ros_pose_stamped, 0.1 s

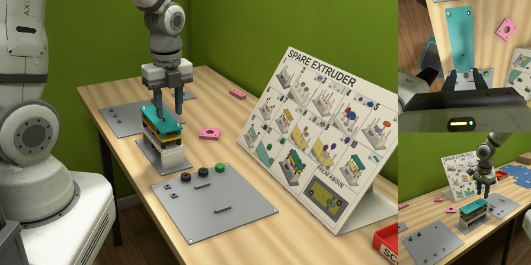R 365 -193 151, 1 0 -100, 59 -81 1, 39. Base. Camera -485 -404 568, 87 14 -48, 16 -99 0
pose: {position: {x: 0.3647, y: -0.1934, z: 0.1508}, orientation: {x: 0.951, y: 0.309, z: 0.003, w: 0.002}}
gripper: {position: 0.0389}
base: {forward: 0.0000, left: 0.0000, turn_left: 0.000}

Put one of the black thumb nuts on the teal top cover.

pose: {position: {x: 0.3229, y: -0.2241, z: 0.1456}, orientation: {x: 0.951, y: 0.309, z: 0.001, w: 0.003}}
